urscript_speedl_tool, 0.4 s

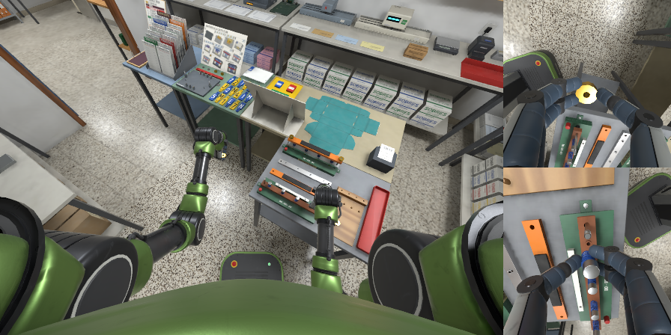R 304 842 287, 0 100 -1, -52 -1 -86, 8, tips 0 -14 145, 12 11 147, -12 11 146. L -150 779 527, 0 100 0, 37 0 93, 18, tips 0 20 145, 12 -15 147, -12 -17 146. Base. Camera 962, 0 87 50, 100 0 0

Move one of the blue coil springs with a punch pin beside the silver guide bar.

speedl(in_tool([0.007, -0.128, -0.006, 0.00, 0.00, 0.00]), a=5) # right
rq_move(255) # right
set_thumb([0.000, 0.000, 0.000]) # right
set_index([0.000, 0.000, 0.000]) # right
set_middle([0.000, 0.000, 0.000]) # right
speedl(in_tool([0.000, 0.000, 0.000, 0.00, 0.00, 0.00]), a=5) # left
rq_move(249) # left
set_thumb([0.000, 0.000, 0.000]) # left
set_index([0.000, 0.000, 0.000]) # left
set_middle([0.000, 0.000, 0.000]) # left
set_base([0.000, 0.000, 0.000])
